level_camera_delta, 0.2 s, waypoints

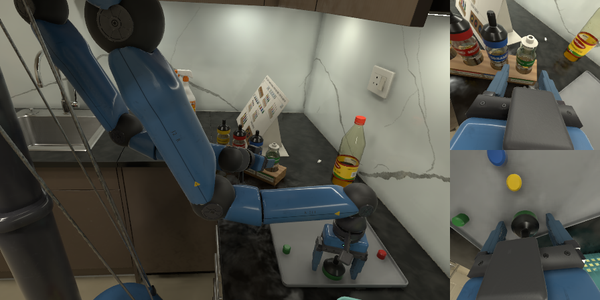R 310 597 478, 0 100 0, 97 0 -23, 85. L 158 500 850, 56 41 72, 79 0 -61, 64. Base. Camera 616, 2 48 88, 100 -5 0

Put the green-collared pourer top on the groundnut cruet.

R500499500500500500463 L500500500 B500500500
